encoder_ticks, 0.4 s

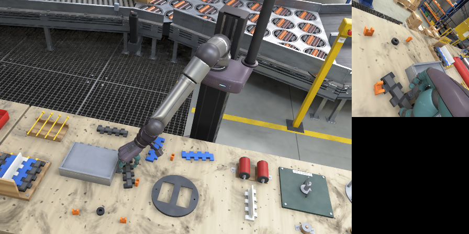R joints -8 68 -21 72 -21 14 56, 710 -109 45, -4 -6 -100, 84 -55 0, 30, tips 15 15 124, 15 78 126, 6 44 75, -10 40 66, -21 39 60. Torso joints 815. Base. Camera 1429 336 1163, -68 -25 -68, -44 89 11
1963,2822,1809,2866,1809,2205,2679,30,15,15,124,15,78,126,6,44,75,-10,40,66,-21,39,60,815,0,0,2048

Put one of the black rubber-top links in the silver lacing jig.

1963,2831,1808,2863,1808,2198,2679,30,15,16,124,15,78,126,6,44,75,-10,40,66,-21,39,60,815,0,0,2048
